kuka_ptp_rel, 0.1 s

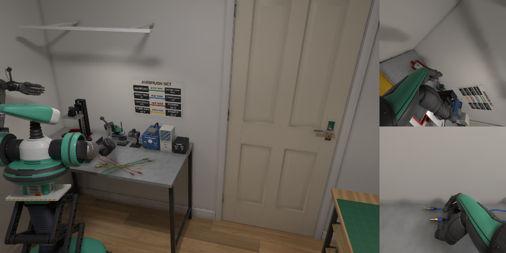R joints 72 19 -41 49 26 -46 66, 813 -207 35, 37 41 -84, 81 -58 8, 14, tips 18 26 107, 18 67 108, 6 44 74, -10 40 66, -22 39 60. L joints 90 32 -9 104 71 -99 114, 524 151 530, 26 -95 -15, -85 -30 43, 96, tips 15 12 123, 21 -106 124, 4 -106 125, -13 -107 122, -28 -104 102. Torso joints 171. Base. Camera -1325 -843 1097, 91 -1 -42, -1 -100 0

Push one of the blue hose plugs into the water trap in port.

R: PTP_REL {A1 0.04, A2 -0.10, A3 -0.01, A4 -0.20, A5 -0.03, A6 0.12, A7 -0.03}
R: GRIP(13.8)
